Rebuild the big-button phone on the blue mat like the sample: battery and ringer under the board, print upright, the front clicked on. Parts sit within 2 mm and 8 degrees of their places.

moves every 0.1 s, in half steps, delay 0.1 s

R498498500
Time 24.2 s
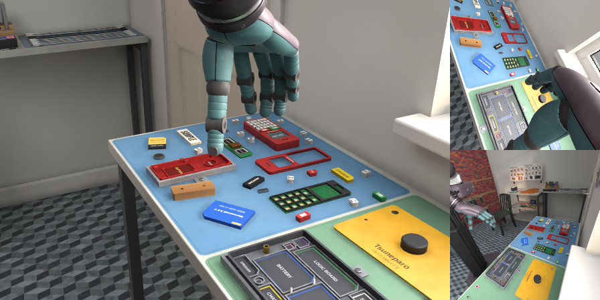C525 R505551372500600500538500592096t515488623i521606624m504606625r487607622l472604602e462419340

B504501498
B514505492
B528510484
B541515477
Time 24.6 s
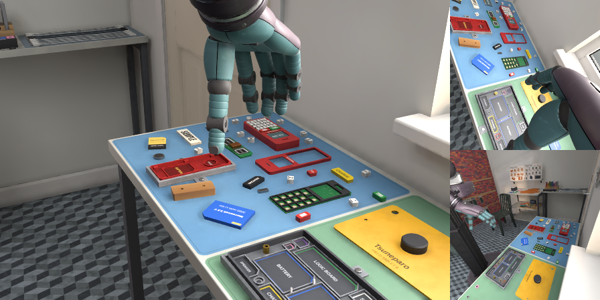C525 R506550373500600500540500592096t515488623i521606624m504606625r487607622l472604602e462419342

B551518471
B558519467
B560519466
B558519467
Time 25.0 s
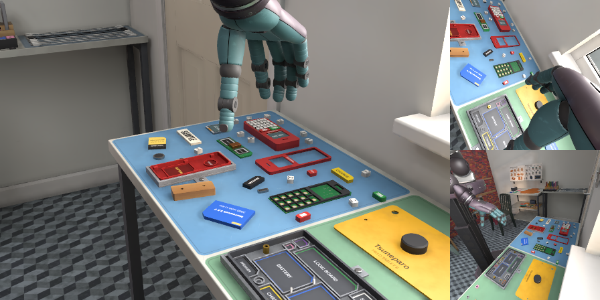C525 R510550388500600500547500588096t515488623i521606624m504606625r487607622l472604602e464419357

B553518470
B544515474
B532511481
B518506489
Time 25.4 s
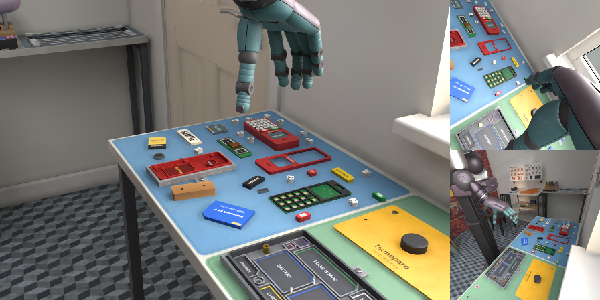C525 R515551401500600500554500584096t515488623i521606624m504606625r487607622l472604602e467419375

hold
hold
R499500498
hold
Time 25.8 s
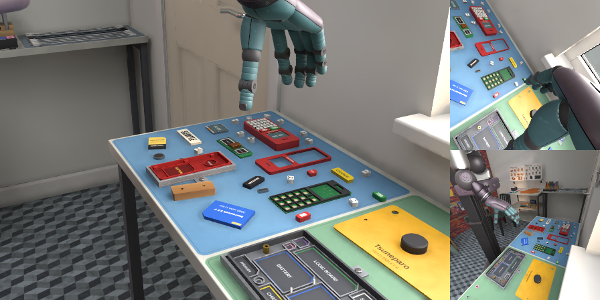C525 R516550401500600500555500583096t515488623i521606624m504606625r487607622l472604602e468419378

hold
hold
hold
hold
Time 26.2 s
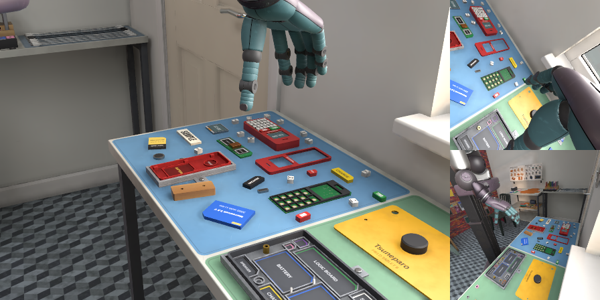C525 R516551402500600500555500583096t515488623i521606624m504606625r487607622l472604602e468419378

hold
R498504500
R498514501e500516500
R498530501e500530500
R498544501e500546500
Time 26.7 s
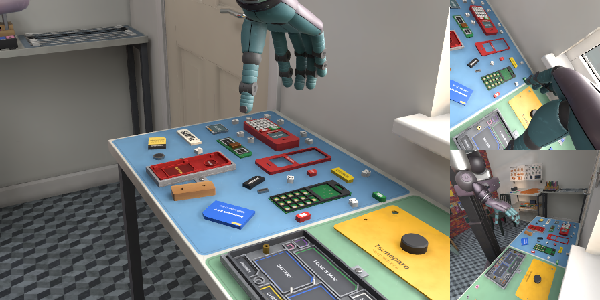C525 R516552402500600500555500583096t515488623i521606624m504606625r487607622l472604602e468419378

R498558500e503556497
R498564500e505562495
R498562500e503562497
R498560500e502560499
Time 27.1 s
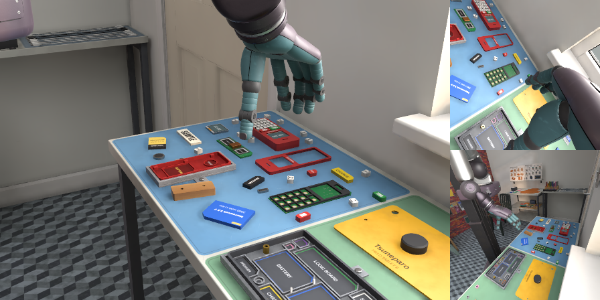C525 R516561402500600500555500583096t515488623i521606624m504606625r487607622l472604602e469428377

R498558500e500558498
R498558500e500558498
R498556501e500558500
R498556501e500556500
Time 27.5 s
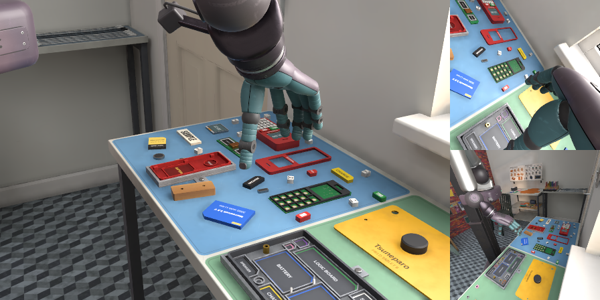C525 R516571401500600500555500583096t515488623i521606624m504606625r487607622l472604602e469437377

R498552501e500554502
R498552500e500554502
R498550500e498552501
R498552500e498554500
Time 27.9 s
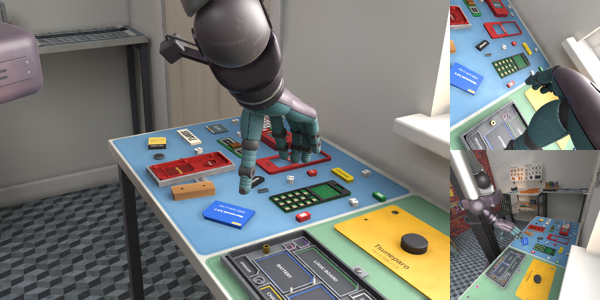C525 R516580402500600500555500583096t515488623i521606624m504606625r487607622l472604602e469446377

R498552501e498554500
R498556501e500556500
R498554500e500556502
R498548500e497552505
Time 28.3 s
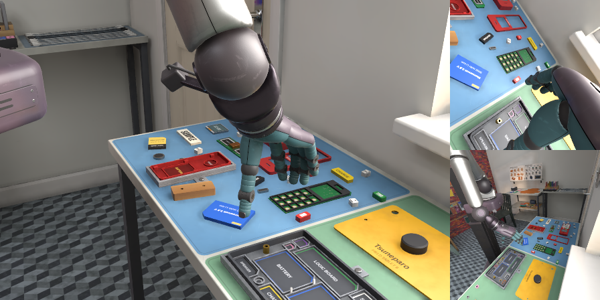C525 R516588402500600500555500583096t515488623i521606624m504606625r487607622l472604602e469455377

R498536500e492540506
R498522501
hold
hold
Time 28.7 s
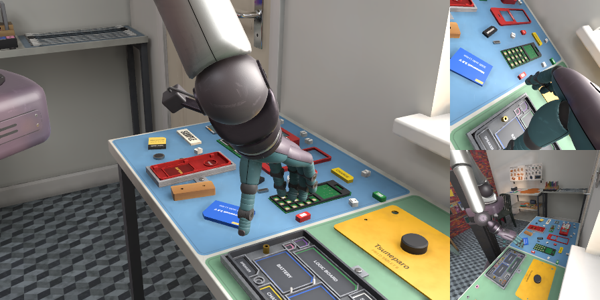C525 R516594402500600500555500583096t515488623i521606624m504606625r487607622l472604602e468462378

R500500500
hold
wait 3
Ri498500500m500487500r500495501
Ri496500500m500461491r500472499l501485506
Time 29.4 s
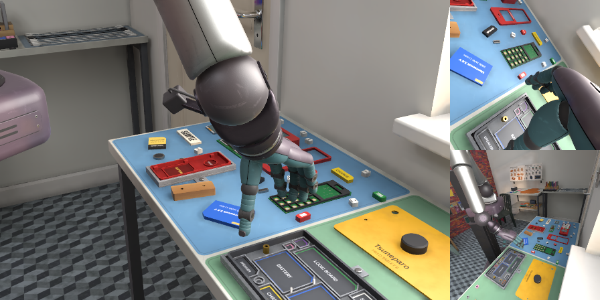C525 R516594402500600500555500583096t515488623i521606624m504606625r487607622l472604602e468463378

Ri495500500m501444468r501441477l505454502
Rm502456454r502443452l507438477
Ri498500500m502480462r504469449l505456453
Rm501495481l502485461
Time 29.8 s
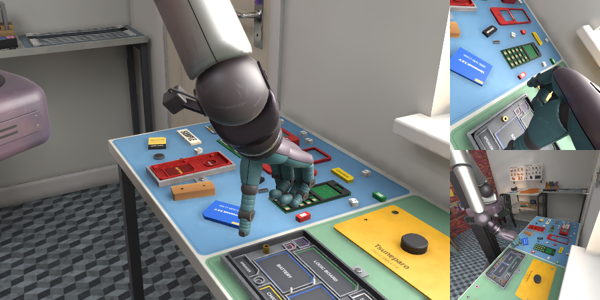C525 R516594402500600500555500583072t515488623i516604624m505545586r490541586l477544592e468463378

Rl501500480
hold
R497500503500498500500m500500499
R498500510500494500500l500500499
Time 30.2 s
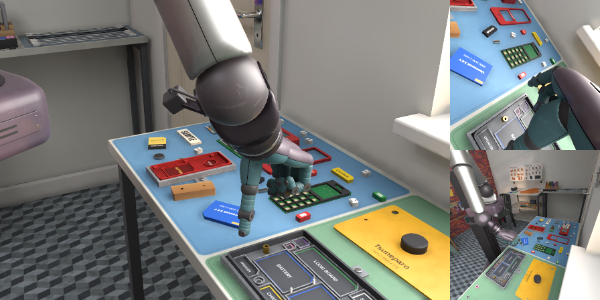C525 R516594402500600500555500583072t515488623i515606624m506543575r490540567l479539561e468463378

R496500526500484500500t500509502i500491502r500501499l500500499
R496500554500466500500t500512502i500489502
R491502590500448500500t500513501i500487500
R485502624500430500500t500509498i500489494
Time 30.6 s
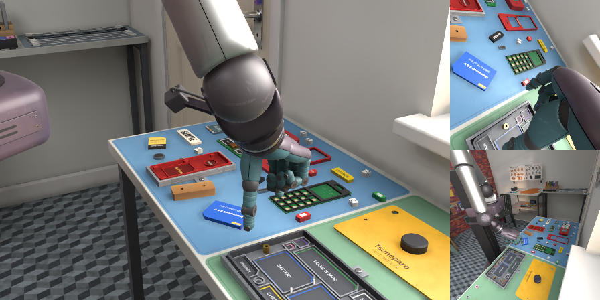C525 R516595406500600500546500589057t515498625i515595626m506543574r490540566l479539560e469463380

R478502649500418500500t500509492i500489488
R466502663500412500500t500511485i501489484
R457502669500410500500t500510485i500494490
R446502670500410500500t500504491i500497494e527522611
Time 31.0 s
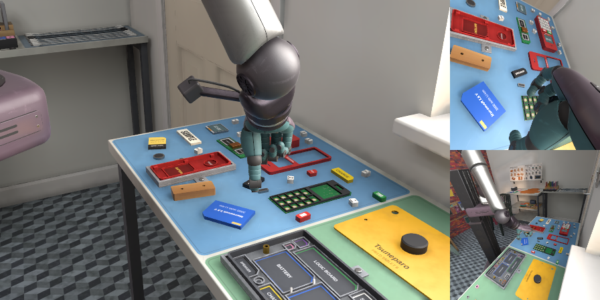C525 R513595430500600500503500600034t516512614i516578611m506543574r490540566l479539560e475465391

R434502669500408500500t500502498i499500500e520522616
R424502669502408500500t500508499i501493499m500500498r500500498l500500498e513524620
R413502662502410500500t500502500i500499500m500501500r500499500l501500500e507526621
R406502657502410500500t501510497i502490496m500500498r500500499l500500499
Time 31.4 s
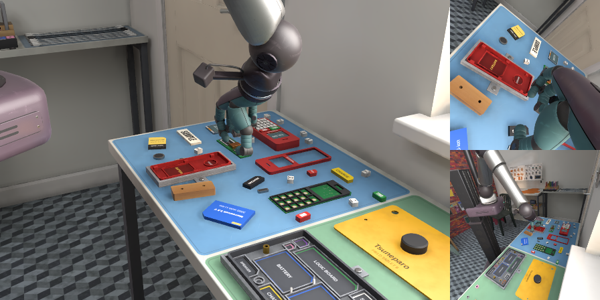C525 R503596457500600500454500589025t516519608i516574608m506543573r490540565l479539559e479469409

R399502649500410500500t501498498i500503499m500500501r500500501l500500501
R393502639500410500500t500497499
R391502631500410500500
R390502620500410500500
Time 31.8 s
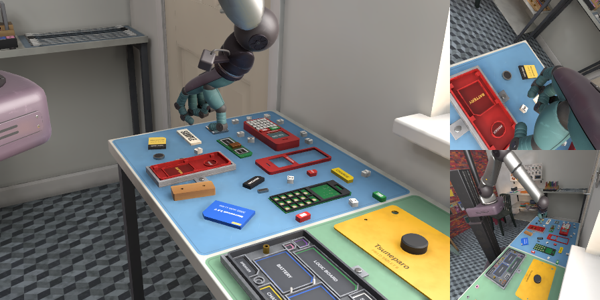C525 R488596482500600500417500555026t516519607i516576607m506544574r490540566l479539560e479473429

R392502610500412500500e461536614
R402502594500418498500e457536605
R417502573500432500500e462532585
R444500548500452500500e472524557
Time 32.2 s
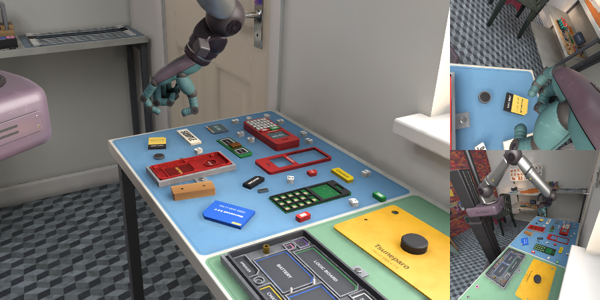C525 R471597500500600500401500510027t516518607i516577607m506544574r490540566l479539560e474479447

R467500525502472500500e484514533
R485500511
hold
hold
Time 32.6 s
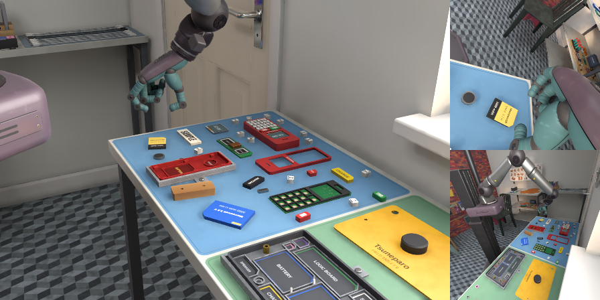C525 R466597505500600500400500493027t516518607i516577607m506544574r490540566l479539560e470481454

R500498498500500500500
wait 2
R499508498
R497522495
R494540492
R492554492500498500500
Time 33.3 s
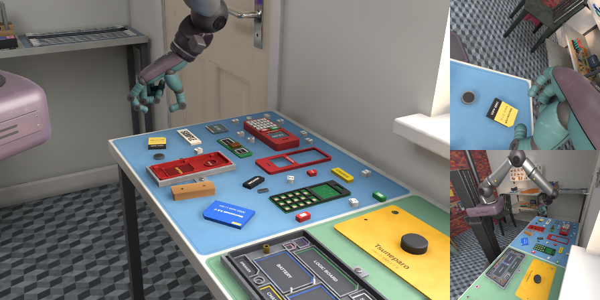C525 R466598505500600500400500493027t516518607i516577607m506544574r490540566l479539560e470482455

R492562492
R494564492
R495554495
R497540495
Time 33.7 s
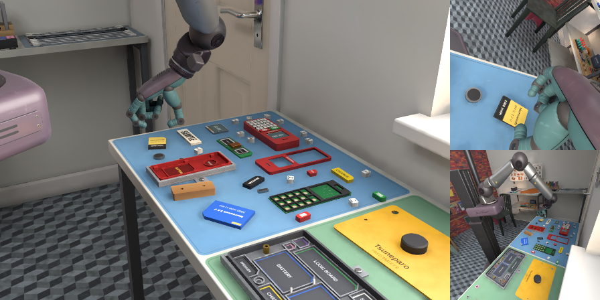C525 R464607504500600500400500492027t516518607i516577607m506544574r490540566l479539560e472488457

R497524497
hold
hold
hold
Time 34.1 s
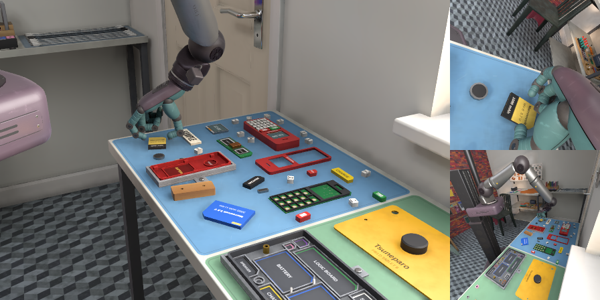C525 R464613503500600500400500492027t516518607i516577607m506544574r490540566l479539560e473492458

R500498498
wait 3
R499498496
hold
hold
R500498498
hold
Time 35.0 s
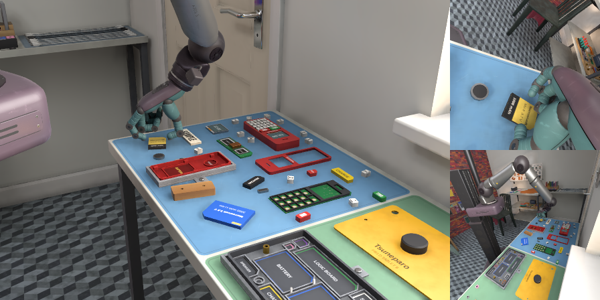C525 R464613503500600500400500492027t516518607i516577607m506544574r490540566l479539560e473492458

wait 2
R499502498
R499506498
R499508498
R500510498
R500510500
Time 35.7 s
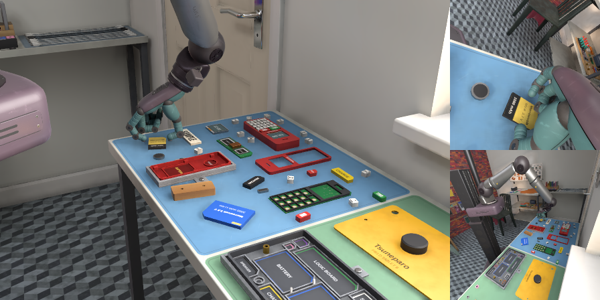C525 R464614503500600500400500492027t516518607i516577607m506544574r490540566l479539560e473492458

R500510500
R499510498
R499510498
R499510498
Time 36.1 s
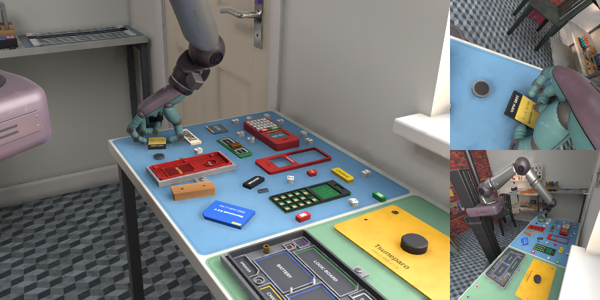C525 R464615503500600500400500492027t516518607i516577607m506544574r490540566l479539560e474494459

R500498498
hold
Ri500500501
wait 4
R499498498
R498496500
hold
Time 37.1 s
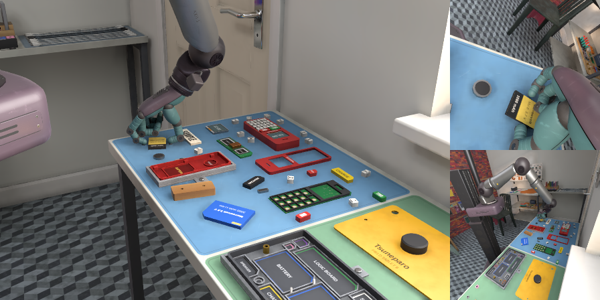C525 R464616503500600500400500492028t516518607i516577608m506544574r490540566l479539560e474494459

R498494500
R498496500t501505500i500495500
hold
Ri501495500
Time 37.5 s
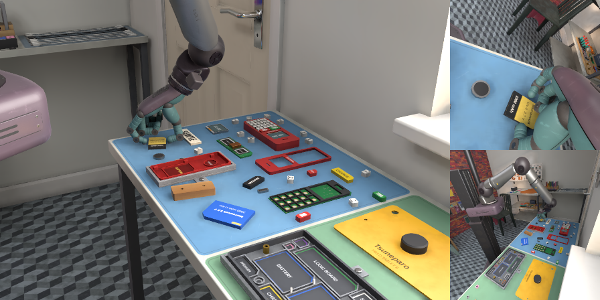C525 R464615503500600500400500492024t516520607i516574608m506544574r490540566l479539560e474494458

Rt500502500i500495500
Ri501495500
Rt499498499i500499499
Rt500502499i501497498m500500498r500500499l500500499
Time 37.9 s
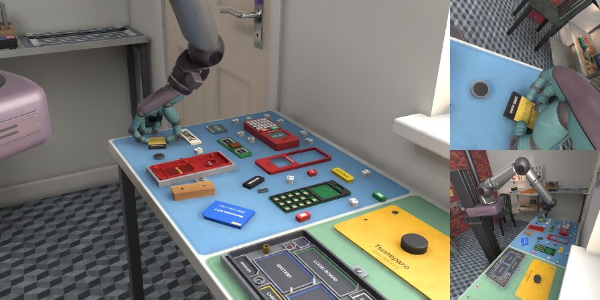C525 R464615503500600500400500492020t516521607i517570608m506544574r490540566l479539560e474494459

Rt501505498i501495497m500500497r500500497l501500497
Rt501506498m500500497
Rt501507498i501492498m500500497r500500497l501501497
Rt500507498m500500497r500500497l501501497
